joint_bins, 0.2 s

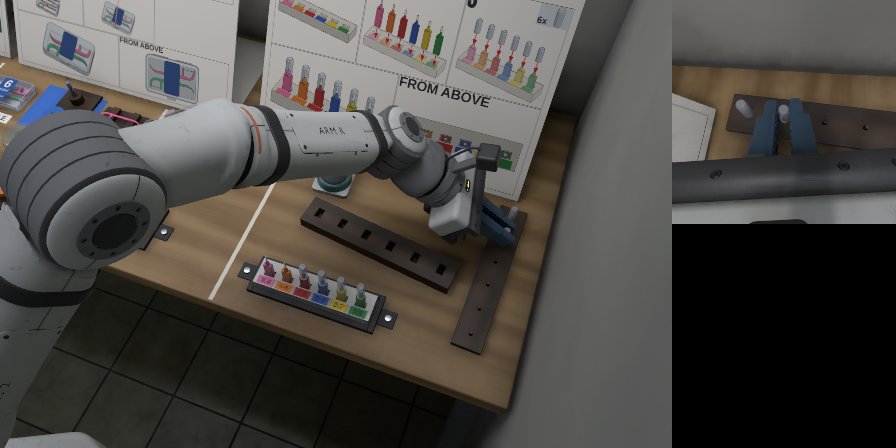R joints 57 43 84 -65 39 -81, 352 -673 31, -22 -70 -68, -95 30 -1, 10. Torso joints 384. Base. Camera -64 -426 741, 54 -2 -84, -10 -99 -3

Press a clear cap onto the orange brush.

128 128 128 128 128 128 0 128 128 128 128
